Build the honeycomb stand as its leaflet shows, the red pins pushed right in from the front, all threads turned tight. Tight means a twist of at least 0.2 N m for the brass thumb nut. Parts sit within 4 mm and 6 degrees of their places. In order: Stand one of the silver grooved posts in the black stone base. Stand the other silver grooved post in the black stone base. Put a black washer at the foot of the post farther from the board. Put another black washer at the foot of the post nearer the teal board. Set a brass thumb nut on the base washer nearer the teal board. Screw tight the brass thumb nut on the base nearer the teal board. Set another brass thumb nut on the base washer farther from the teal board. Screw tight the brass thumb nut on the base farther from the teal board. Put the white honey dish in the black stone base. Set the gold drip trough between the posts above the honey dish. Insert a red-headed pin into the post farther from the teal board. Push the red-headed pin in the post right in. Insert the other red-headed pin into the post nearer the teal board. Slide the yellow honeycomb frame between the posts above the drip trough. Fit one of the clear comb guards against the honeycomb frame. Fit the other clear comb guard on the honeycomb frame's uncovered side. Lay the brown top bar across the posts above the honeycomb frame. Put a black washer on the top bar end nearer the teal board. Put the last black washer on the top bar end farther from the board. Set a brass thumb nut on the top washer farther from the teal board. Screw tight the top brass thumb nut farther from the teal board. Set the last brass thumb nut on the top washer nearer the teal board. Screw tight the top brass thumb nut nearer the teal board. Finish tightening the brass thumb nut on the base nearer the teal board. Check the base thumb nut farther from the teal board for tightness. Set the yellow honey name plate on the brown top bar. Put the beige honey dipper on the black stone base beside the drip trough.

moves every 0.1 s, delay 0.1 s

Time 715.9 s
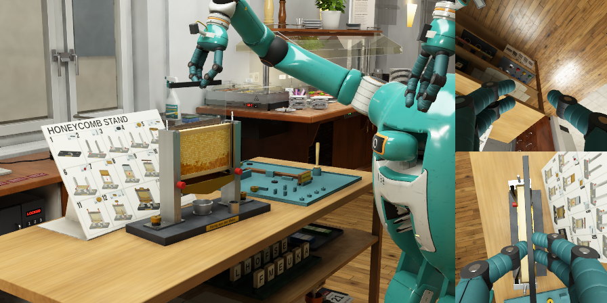C512 R485532628474593473428500569001t500490645i512508646m488508646e535515698 L589534514473596498498497400038t500528646i512473646m488473647e665517495

R500509500e501500504
R500519500
R500526500
R500529501
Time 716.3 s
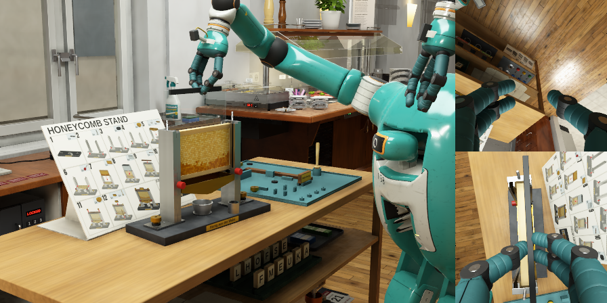C512 R485537628474593473428500569001t500490645i512508646m488508646e536516699 L589534514473596498498497400038t500528646i512473647m488473647e665517495

R501530500
R501529500
R500525500
R500520500
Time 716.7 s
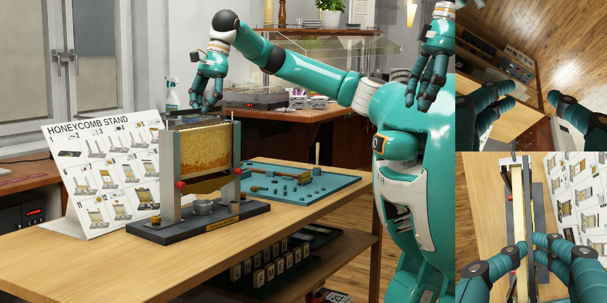C512 R485552628474593473428500569001t500490645i512508646m488508646e535522705 L589534514473596498498497400038t500528646i512473646m488473647e665517495

R500514500
R501509500
R501505500
R500501500
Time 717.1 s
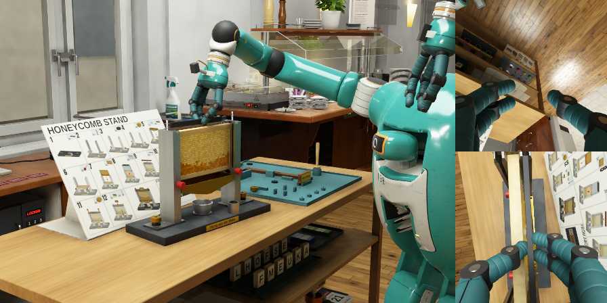C512 R485556628474593473428500569001t500490645i512508646m488508646e535524706 L589534514473596498498497400038t500528646i512473646m488473647e665517495

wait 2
Rt500513494i500490495m500489495
Rt500499500i500499500m500499500
Rt500498500i500501500m500501500
R500501500t500497500i500502500m500502500
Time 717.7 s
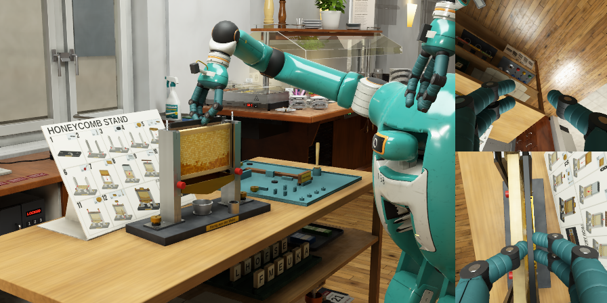C512 R485556628474593473428500569003t500489645i512509646m488509646e535524706 L589534514473596498498497400038t500528646i512473646m488473647e665517495

Rt500497500i500503500m500503500
Rt500495501i500505500m500505500
Rt500494501i500505500m500505500
Rt500493501
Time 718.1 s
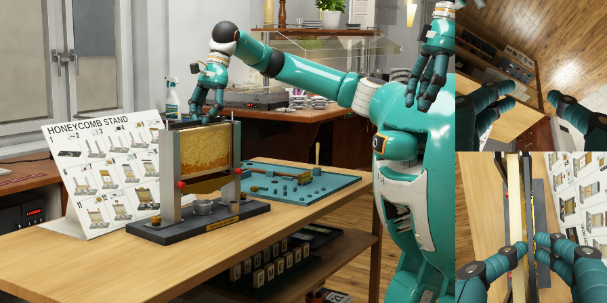C512 R485556628474593473428500569009t500487645i512513646m488513646e535524706 L589534514473596498498497400038t500528646i512473646m488473647e665517495

Rt500493501
Rt500494501
Rt500495501
hold
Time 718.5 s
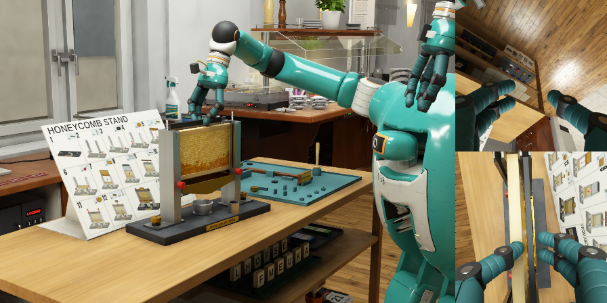C512 R485556628474593473428500569016t500482645i512516646m488516646e535524706 L589534514473596498498497400038t500528646i512473646m488473647e665517495

hold
R500488500t500495501i500502500m500502500
R500477502499503499500
R502475516496516495500t500500501
R505483533493529491500t500503500
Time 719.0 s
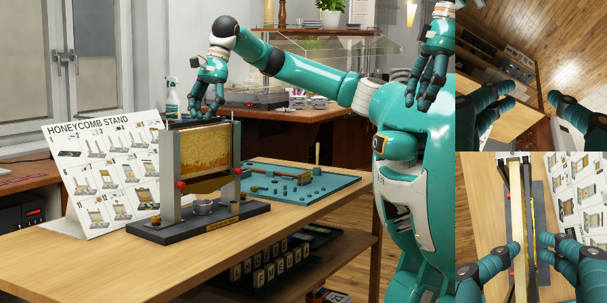C512 R485551628474593472429501570022t500478646i512517646m488517646e535522705 L589534514473596498498497400038t500528646i512473646m488473647e665517495

R506491547490534490500t500504500
R507498554490536490500e525498541
R507500557490536489500e528498540
R508499556490536489500
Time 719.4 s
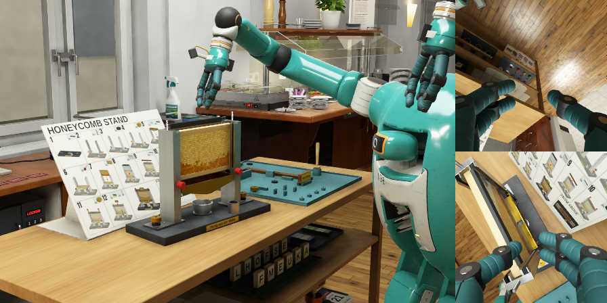C512 R488547650475593472478522595020t500481646i512518646m488518646e546521723 L589533514473596498498497400038t500528646i512473646m488473647e665517495

R508502555490536488500
R507505555490536488500
R507509555491537489500
R507513554491537489500
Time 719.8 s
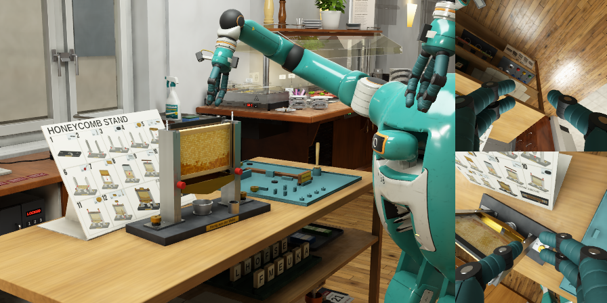C512 R491547672476593471528535589019t500481646i512518646m488518646e556522734 L589534514473596498498497400038t500528646i512473646m488473647e665517495

R507515553491536488500
R507518553491536488500
R507519553491536488500
R507519553491536488500
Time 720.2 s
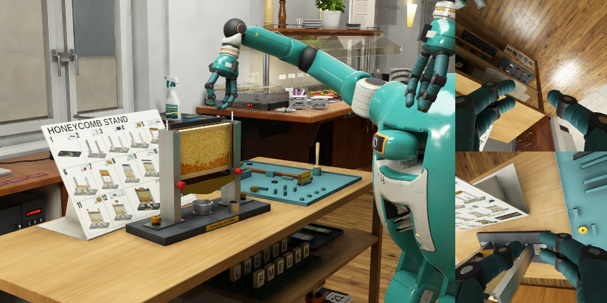C512 R494555698477593471581535547019t500481646i512518646m488518646e574522746 L589534514473596498498497400038t500528646i512473646m488473647e665517495

R508519552491536488500e523502510
R508519552492536488500e520503508
R507518552492536488500e517501506
R507518552492536488500e513499504
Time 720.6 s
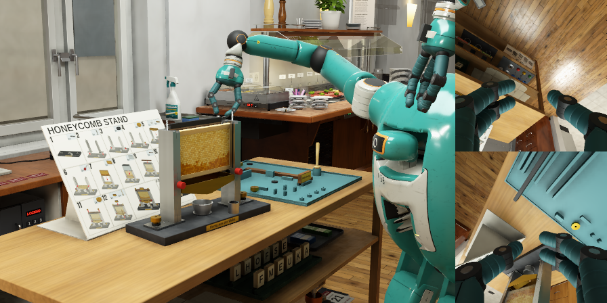C512 R497563719478593470597523499019t500481646i512518646m488518646e581523749 L589534514473596498498497400038t500528646i512473646m488473647e665517495

R507519550492534489500e509499502
R506520544493531490500e504500501
R501520525496520494500
R498519506499508497500
